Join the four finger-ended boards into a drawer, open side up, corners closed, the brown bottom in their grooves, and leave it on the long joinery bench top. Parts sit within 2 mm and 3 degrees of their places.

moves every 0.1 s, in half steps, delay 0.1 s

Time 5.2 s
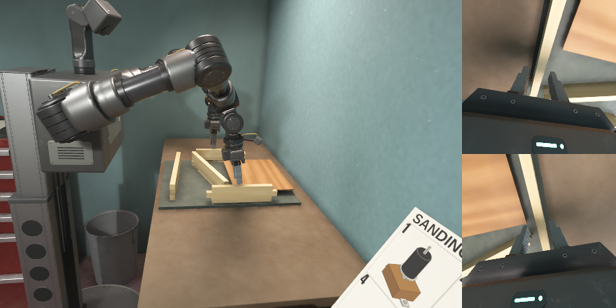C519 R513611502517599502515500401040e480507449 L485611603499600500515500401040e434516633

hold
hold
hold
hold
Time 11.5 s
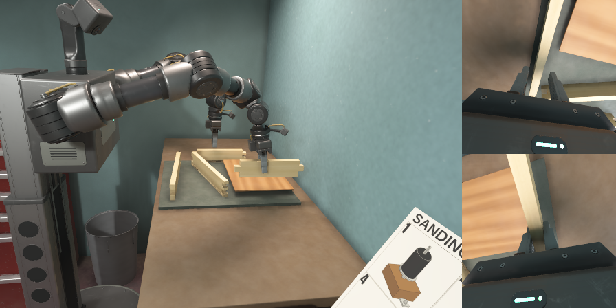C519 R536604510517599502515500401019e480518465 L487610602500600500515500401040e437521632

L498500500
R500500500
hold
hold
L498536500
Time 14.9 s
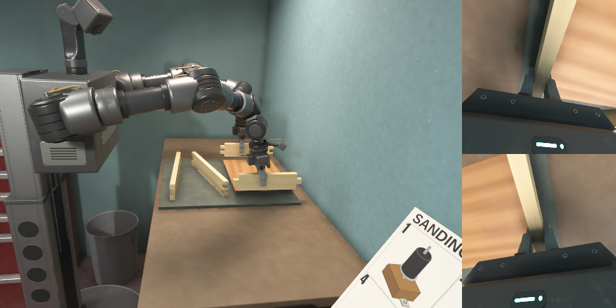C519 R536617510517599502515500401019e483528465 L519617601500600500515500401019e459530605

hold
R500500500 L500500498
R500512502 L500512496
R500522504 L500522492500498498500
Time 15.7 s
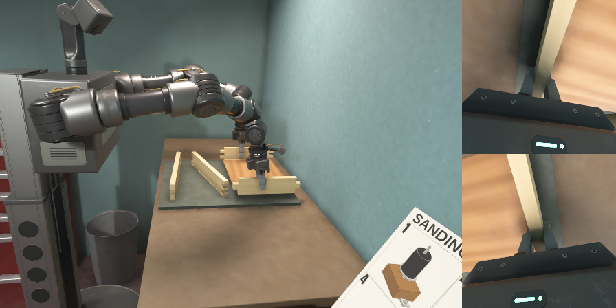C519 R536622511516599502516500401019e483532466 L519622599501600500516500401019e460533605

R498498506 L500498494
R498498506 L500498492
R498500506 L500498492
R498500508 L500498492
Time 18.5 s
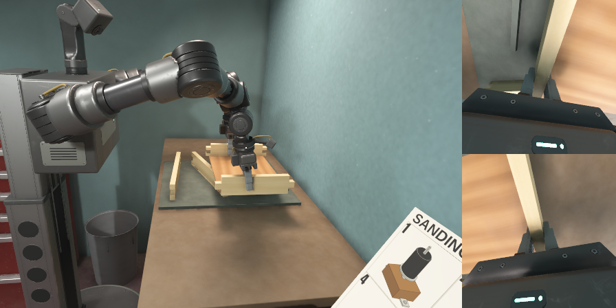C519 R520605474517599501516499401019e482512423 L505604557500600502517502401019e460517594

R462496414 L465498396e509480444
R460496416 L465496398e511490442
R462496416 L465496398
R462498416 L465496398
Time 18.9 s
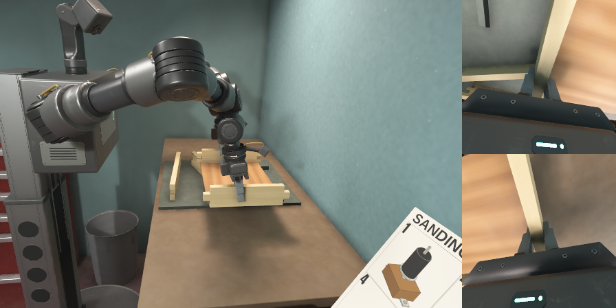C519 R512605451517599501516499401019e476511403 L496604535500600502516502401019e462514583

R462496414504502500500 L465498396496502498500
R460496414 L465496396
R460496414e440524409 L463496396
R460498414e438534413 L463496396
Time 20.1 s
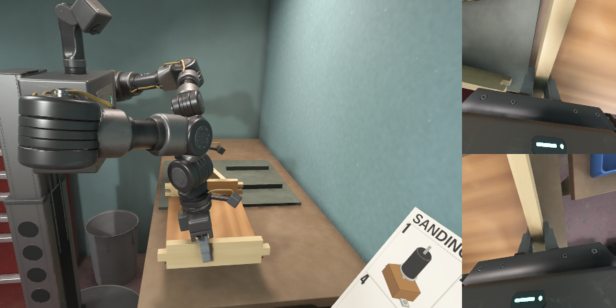C519 R492618399517598502515499401019e441530355 L477617482500600503516502401019e463524537

R498558510e508540500 L500560492
R496532508e502524500 L498532492
Re500508500
hold
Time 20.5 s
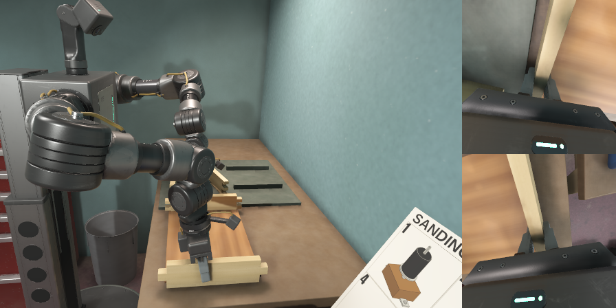C519 R492629399517599501515499401019e443538355 L477629482500600502516502401019e464534535

R500496510 L500496492
hold
R500498504 L500498496
R500498500 L500498502
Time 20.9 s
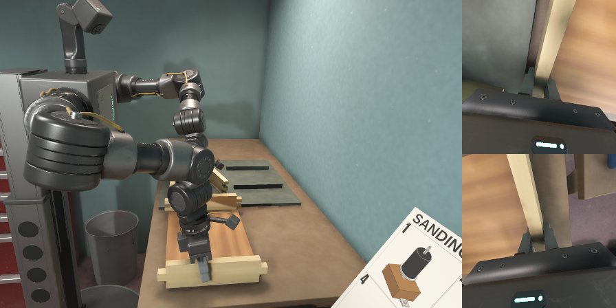C519 R491629399517598501515499401019e443538355 L476628482500600502516502401019e464534535

R500498498 L500500506
R500500498
R500504498 L500502504
R498504498 L500504502
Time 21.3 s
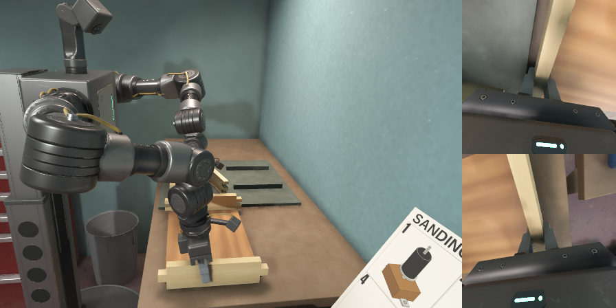C519 R492629398517599503515501401019e442538355 L476629483501600500515500401019e465534537

R498504500 L500506500
R498504502 L500504500
R498502502500500502500
hold
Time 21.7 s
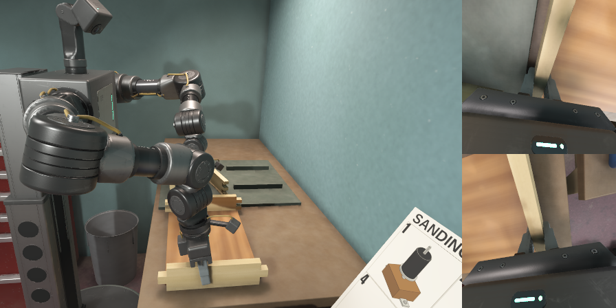C519 R492630398517598503515500401019e442539355 L476630483501600500515500401019e465535537

hold
R500500500500500500500
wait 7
R500500500500500500522 L498502502500500502522
hold
hold
L500502500500500500500
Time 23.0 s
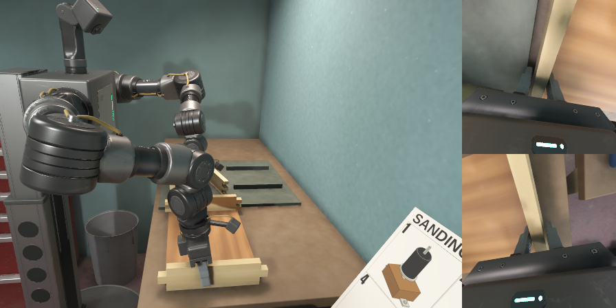C519 R492630398517598503515500401035e442539355 L476630483501600500515500401036e465535537

R500494502 L500494500
R498468500500500502500 L500470500
R500440502 L500444502
R499422516 L495426512
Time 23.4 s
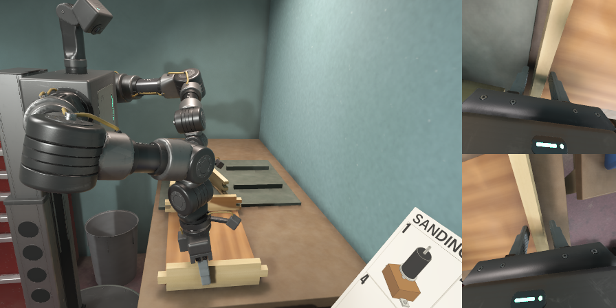C519 R492626398516599503515500401041e442538354 L476626483501600500515500401041e465533538

R498422532500496500500 L489424523500504500500
R499440562500482498500 L482440545500526500500
R500464590500468496500e544464534 L473464565500548502500
R499484606500460496500e558464547 L470482575500558502500
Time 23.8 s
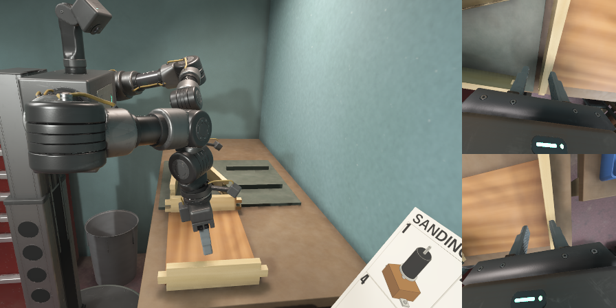C519 R491612408518598505524500403041e443532356 L473612490501600500502500400041e464522545

R498496612502458496500 L468494579500562502500
R496500612502458496500 L466500578500564502500
R496500612504458494500 L466500576500564500500
R496500612504458494500 L466498576502564500500e493478566
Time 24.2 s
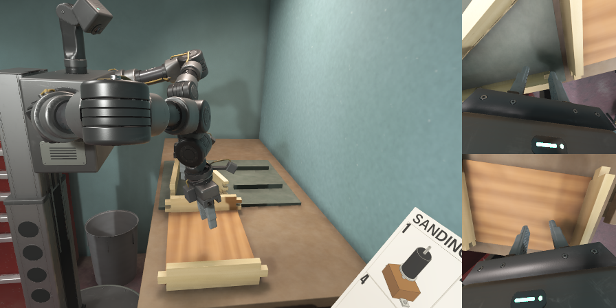C519 R491610432518598511552500415041e457526368 L466611506501600499457500410041e465517561

R496498612504458496500e559486571 L466498574502562502500e491480564
R496498612504458496500e554486575 L466500576500562502500e489486566
R496498612506458496500e550494575 L466500576500562500500
R496500614506458496500e548498576 L466500578500564500500
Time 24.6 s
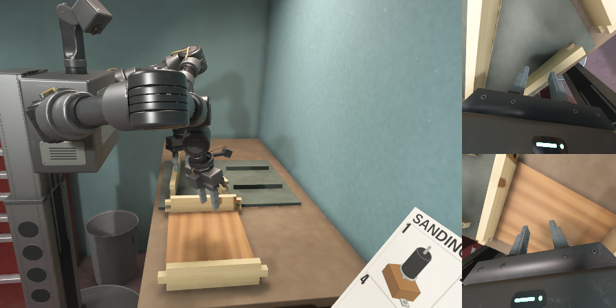C519 R490610456517597519576500435041e470523383 L459610523500600499420500440041e463513575

R496498614506458496500e544500580 L466500576502564502500
R494498612506458498500e540506580 L468500573502560502500
R494498612506458498500e534502582 L473500567500554500500
R494500612506458498500 L484500539500534500500
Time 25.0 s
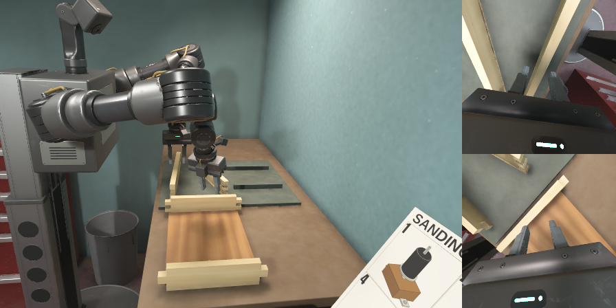C519 R489610480511595528593500463041e480523401 L452610539500600500402500481041e459511590

R495500610506458498500 L493500514
R495498608508458498500
R495500608508458498500
R495498610506458500500
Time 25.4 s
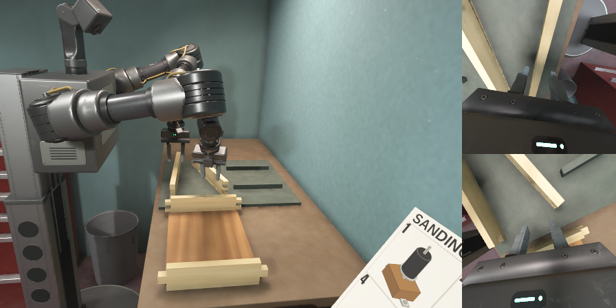C519 R488610504502594534600500494041e486525420 L451610542500600500400500491041e458511595

R492498612506458500500e507504596
R493498610506458500500e501502598
R493498606506460500500e495504600
R493500598506462500500
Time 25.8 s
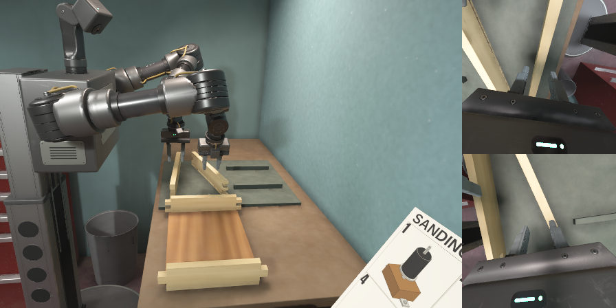C519 R487610526491593536598501522041e487526441 L451610542500600500400500491041e458511595

R494500586506466500500
R497498552504480500500
R499498518
hold
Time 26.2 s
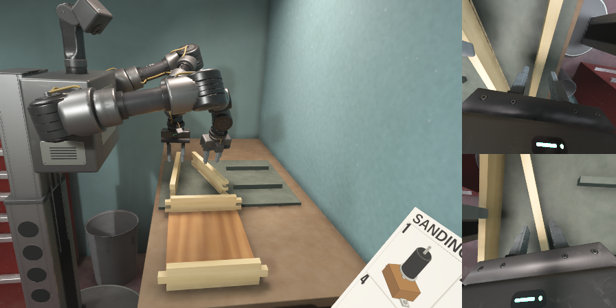C519 R486610543482591536590500544041e485527458 L451611543500600500400500491041e458511595

hold
hold
R500536500 L498536500
R498572502 L498570500
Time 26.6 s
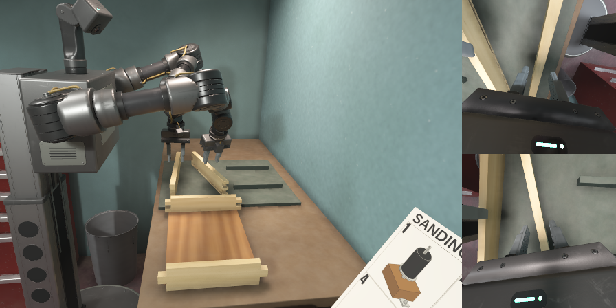C519 R486609543482591537590500544041e485527458 L451610542500600500400500491041e458511595

R500578500 L500576500
R502564498 L502560500
R500534500 L498532500
R498510500 L496510500500500498500
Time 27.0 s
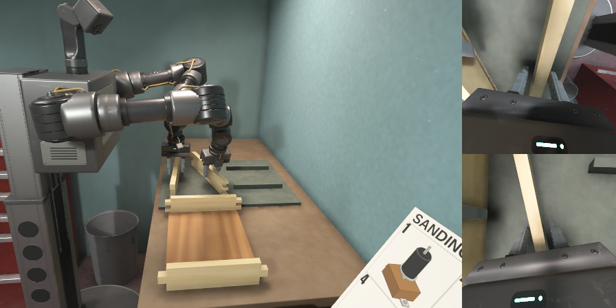C519 R486625543482591537590500544041e486537460 L451626542499600500400499491041e463525593

L498500500
R500500498500500500460 L500500500500500500460
hold
R500500500
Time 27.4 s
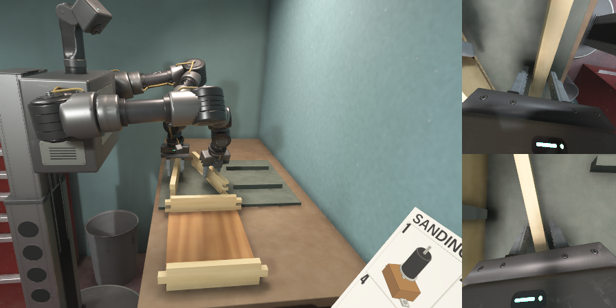C519 R486626543482591537590500544041e486538460 L450626542500600500400500491041e463526593

hold
hold
hold
R500498500
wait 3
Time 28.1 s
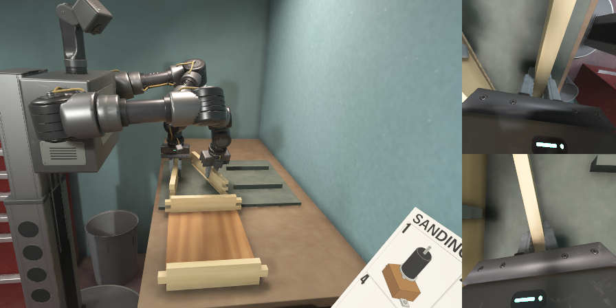C519 R486626543482591537590500544019e486538460 L450626542500600500400500491019e463526593

R500466500
R502436498
R511424487
R521428471500502502500
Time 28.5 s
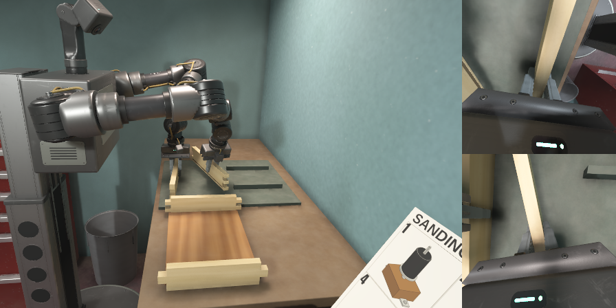C519 R486617543482591537590500544019e486534459 L450626542500600500400500491019e463526593

R540442454500510502500
R553460441500522500500
R551474440500536500500
R543482448500546500500
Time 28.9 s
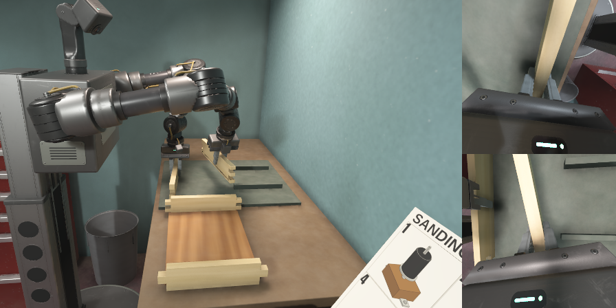C519 R494607534485591538593500536019e486526449 L450626542500600500400500491019e463526593

R534488456500550500500
R530492457500550500500
R526492461502550500500
R524494461502550500500
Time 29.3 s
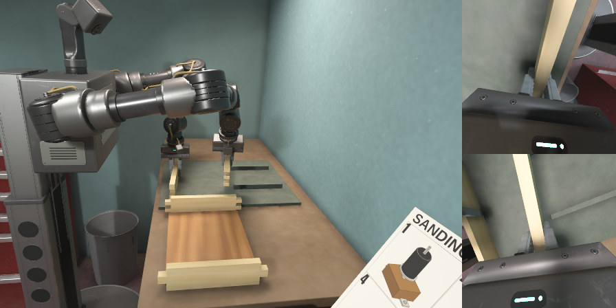C519 R503604523502591540600500496019e487526437 L450626542500600500400500491019e463526593

R520496463500550500500e497492472
R514496467500550500500 L500492500
R510496468500552500500 L500466500
R504498468500552500500 L500436502
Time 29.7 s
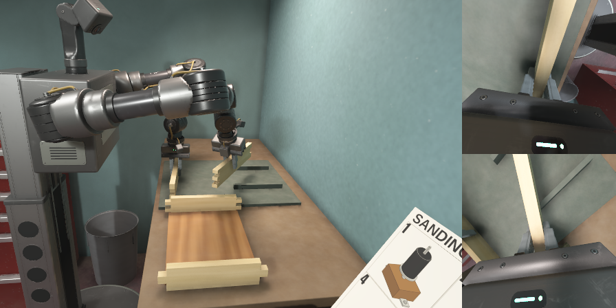C519 R507603516515591538593500463019e487525430 L450626542500600500400500491019e463526593

R499498470500550500500 L507418510e467422518
R495498472500550500500 L521414521500498500500
R491498476500552500500 L546430538500490500500
R489498479498552500500 L569454558500482500500
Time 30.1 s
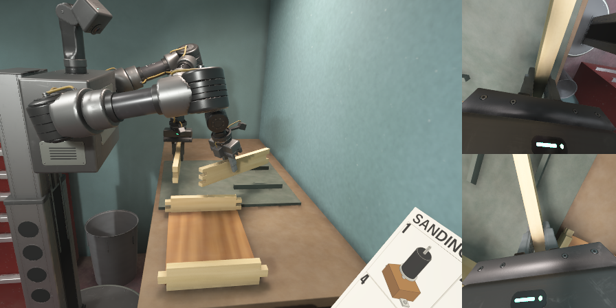C519 R507603508529591528568501427019e487524430 L454608545500600500401500490019e457511598

R485500481498552500500 L587478562500476500500
R479500483500550500500e490466546 L593492557500474500500
R473498485500550500500e483446557 L600498545500472498500e495508512
R469496484500552500500e475438567 L604498535502470498500
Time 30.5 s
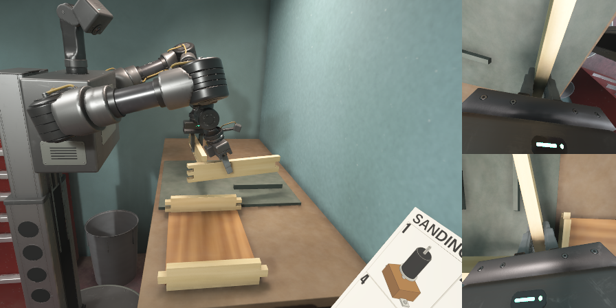C519 R504603505537591516540500408019e486519437 L470604556499600499403499475019e451510609

R465498486500552500500e470440573 L607498521502470498500
R460500490500550500500e470452573 L608500509500470498500
R456498494500550500500e466458574 L610500497500472498500
R450498494500552500500e464464574 L611500483502472498500
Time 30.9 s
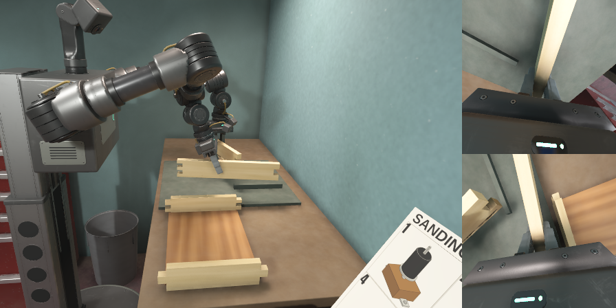C519 R495603502541591499497500400019e480507452 L496604562499600499413499451019e454512604

R446498497500552500500e458466574 L608500469502472498500
R442498499500552500500e460474570 L602500461502474498500
R436498501500552500500e469490563 L592500457500476498500
R432498505500550500500e473498557 L580500458500480498500
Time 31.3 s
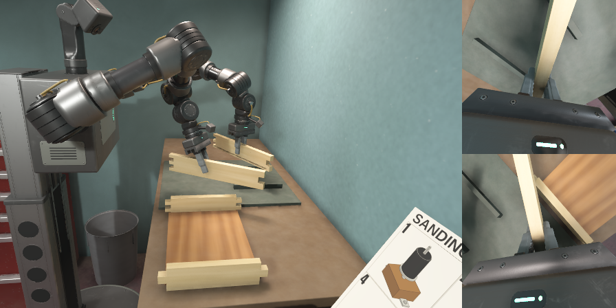C519 R483603501537591483459500409019e472500468 L518604556499600500424499435019e463517585

R429500509500550500500e463490558 L547500472
R431498511500546500500e461488554 L517500487502496498500
R454496508500528500500e476494531
R482498505
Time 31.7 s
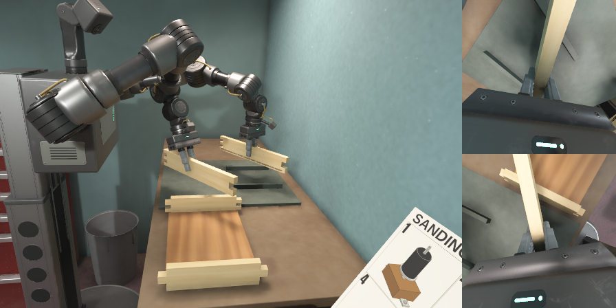C519 R469603503529591472430500428019e465498480 L527604552500600500429500429019e467523568

hold
R502500498500500500500
hold
hold
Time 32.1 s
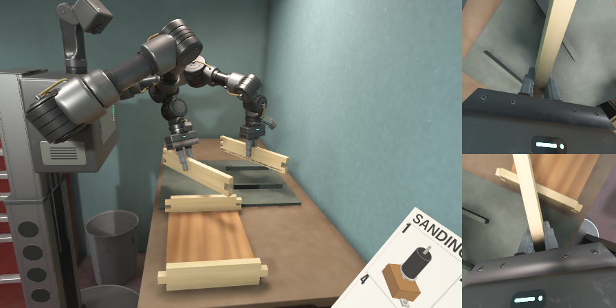C519 R469603503529591471429500430019e464498481 L527604551500600500429500429019e467523568

R498498502 B500500493
B500500481
L500498494 B500500467
B500500456
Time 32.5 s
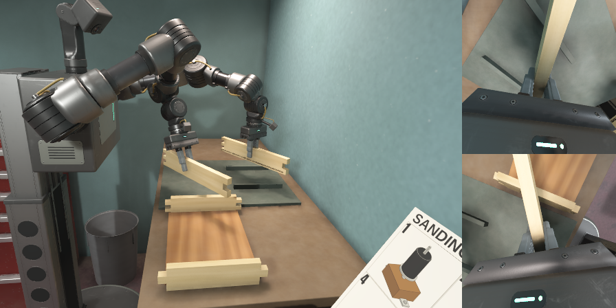C519 R469603500528591470426500432019e463498479 L529604546500600500427500432019e468523566

R500498494 L500498494 B500500446
R498498496 L500498496 B500500437
L498498498500502500500 B499500432
L498498498 B499500428
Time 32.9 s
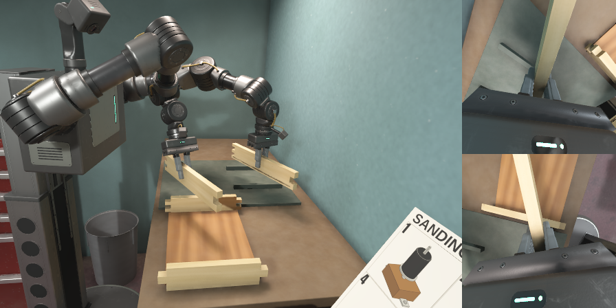C519 R468603482522591466416500446019e459498463 L535604516500600500416500446019e478523548

B499500425
B500500426
B499500431
B499500437
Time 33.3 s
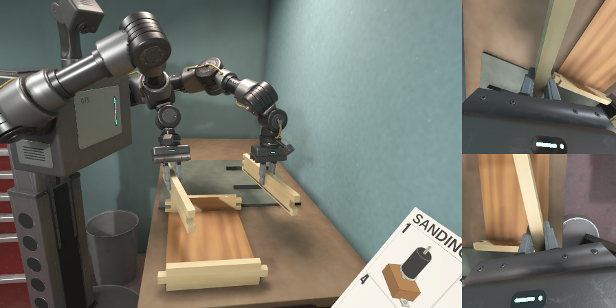C519 R461603459514591462406500466019e449498443 L534604478500600500406500467019e486523522

B499500446
B499500455
L500498504 B499500468
R500498504 B500500480
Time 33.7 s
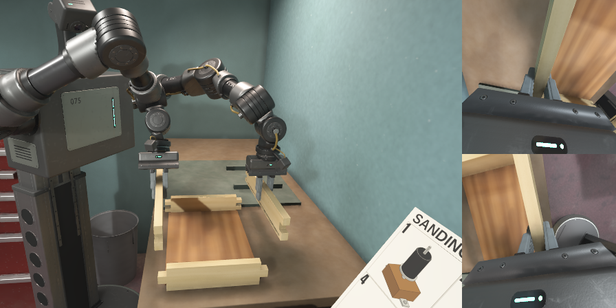C519 R454603445508591460402500481019e438498430 L529604452500600500402500482019e488523501

L502498504
R502498504 L502498504
hold
hold
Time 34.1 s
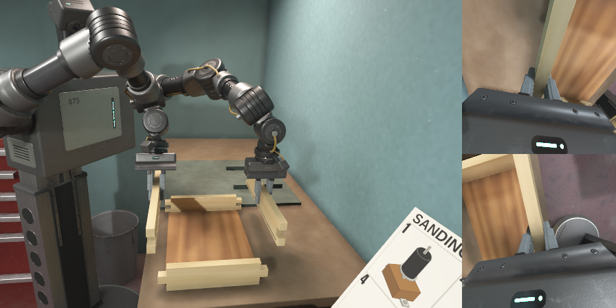C519 R453603444507591460401500484019e436498428 L528604449500600500401500484019e489523497

hold
hold
hold
L500498502
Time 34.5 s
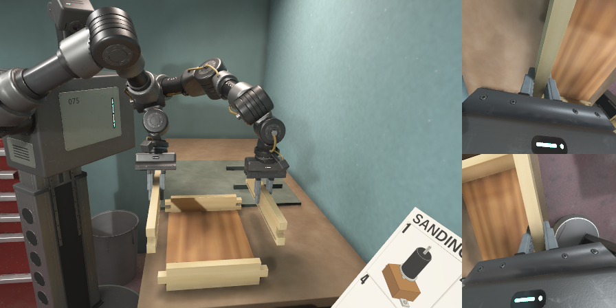C519 R453603444507591460401500484019e436498428 L528604449500600500401500484019e489523497

hold
hold
R498502500 L498500498
R496520496 L496518492500502500500
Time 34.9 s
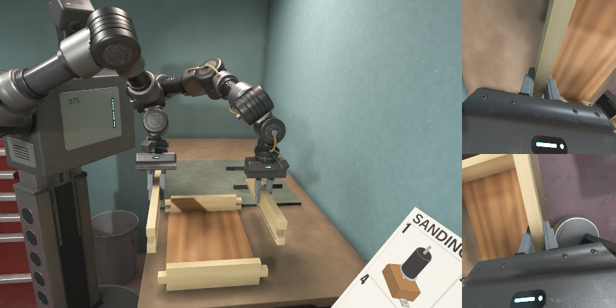C519 R453603444507591460401500484019e436498428 L528604449500600500401500484019e489523498

R494542492498502500500 L495540486500504500500
R498566494 L495564488
R500580498500502500500 L498578494
R500574500 L500578500
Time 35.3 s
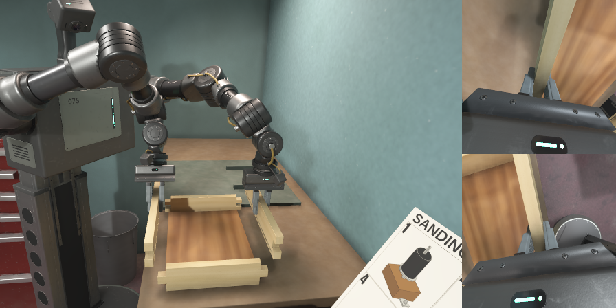C519 R452614442506591459401500485019e440505429 L527614447500600500401500486019e489528495

R500560502 L500564502
R498544502 L500546502
R496530500 L498530500
R498514500 L498514500
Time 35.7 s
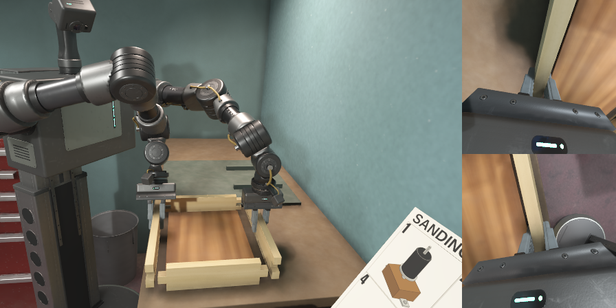C519 R452627443506591459401500485019e445517430 L528627447500600500401500486019e490538494

hold
R500498500
hold
L498498500
R502500500 L496502500
R504504502 L492504500500498500500
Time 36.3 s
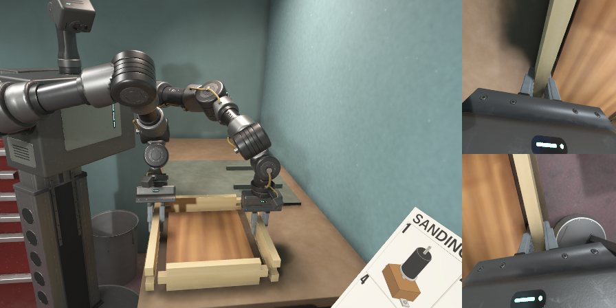C519 R452628443506591460401500485019e445519431 L527629447500600500401500486019e490540494

R506506502 L490504500
R508504502 L490502500
R510502502 L488502499
R510500502 L488500499
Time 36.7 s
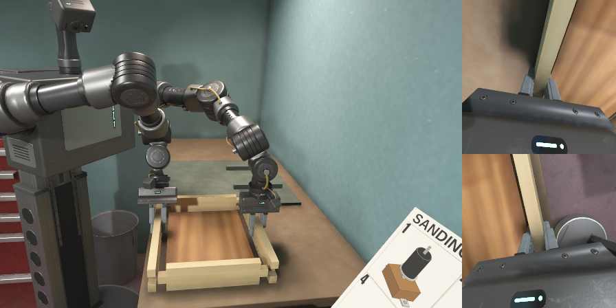C519 R454629443506591460401500485019e445520431 L526630447500600500401500485019e490540495

R510500502 L488500499
R512500503 L488500497
R512500503 L486500497
R512500503 L488500499
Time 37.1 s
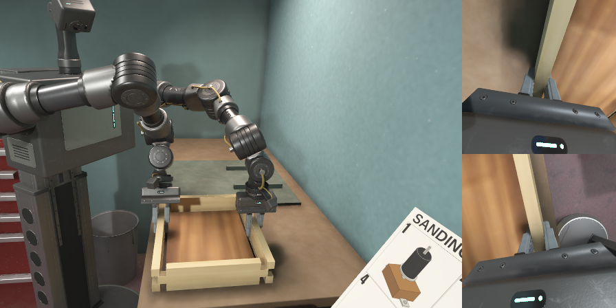C519 R456629443506591459401500485019e446521431 L523630447500600500401500485019e491539496

R510500500 L488500499
R512500501 L488500497
R512500503 L488500497
R510500502 L488500497
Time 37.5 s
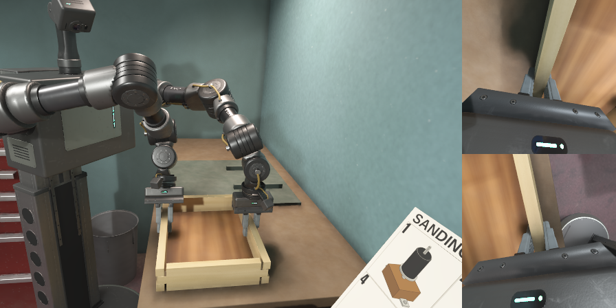C519 R459629444506591459401500485019e446521432 L521630446500600500401500485019e491538497

R506500500500498498500
hold
hold
R506502500500498500521 L496502500500500500521
hold
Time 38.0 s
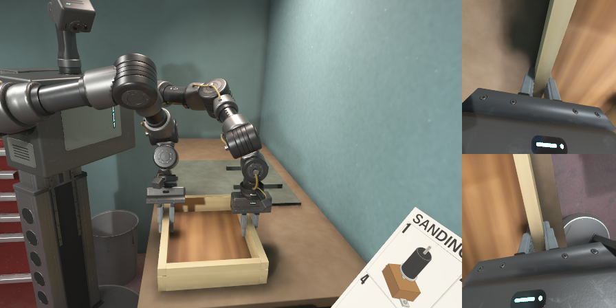C519 R459629444506591459401500485019e446521432 L520630446500600500401500485019e492538497

hold
R504502500
R500500500500500500500 L500500500
hold
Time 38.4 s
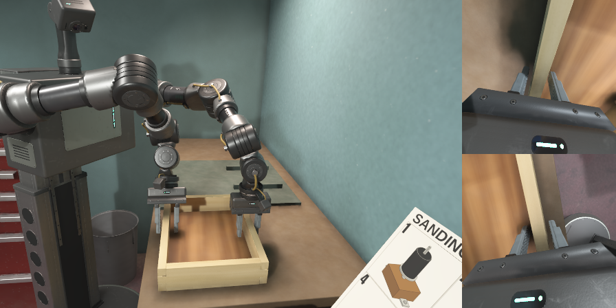C519 R460630444506591459401500484040e446521432 L519630446500600500401500485040e492538497

R498490500 L500490500
R500462498 L500462500
R504436494 L502438508
R513428479504500500500 L502430532498500500500
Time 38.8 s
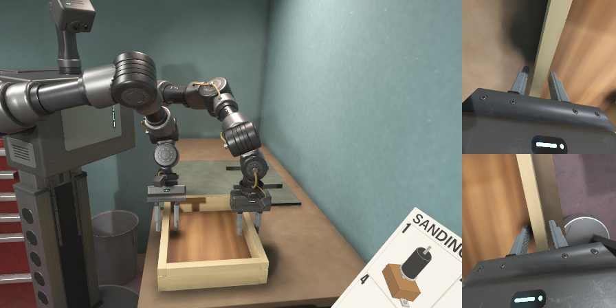C519 R460628444506591459401500485040e445519431 L519629446500600500401500485040e492536498

R526440459510500500500 L501442556
R545464436518500503500 L500460582496500500500
R558484423524500505500 L491480596494500500500
R562496417528500505500 L479492601494500500500
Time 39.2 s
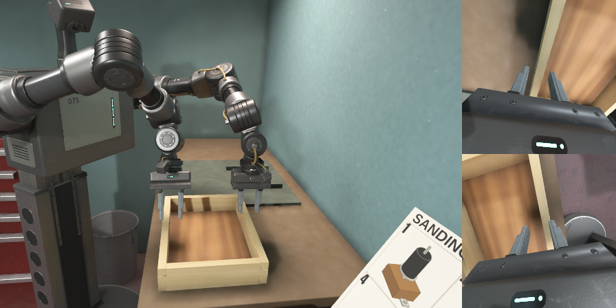C519 R466614436506594466401500484040e440509418 L519615457501600498401500485040e498525513

R560500417528500503500 L463498596494500500500
R558500417528500503500e474516417 L445498589492500500500
R558500417526500503500e479524431 L430500579492500500500
R560500419526500503500e487544439 L417500564494500500500
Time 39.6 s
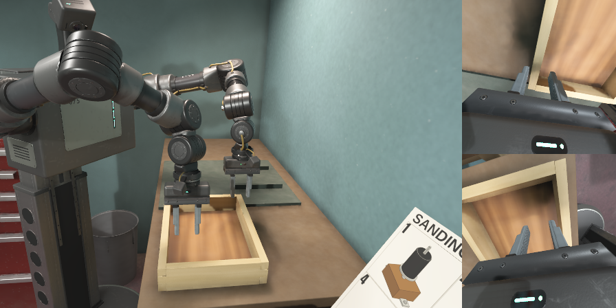C519 R478613420502599484401500485040e435512396 L514614476502600494401501485040e504522540

R560502417528500503500e494548456 L407502549494500502500
R558506417528500503500e503552476 L404508535494500502500
R554514425524500501500e516560497 L409518525496500502500
R539538448514500501500e522566509 L429540514498500502500
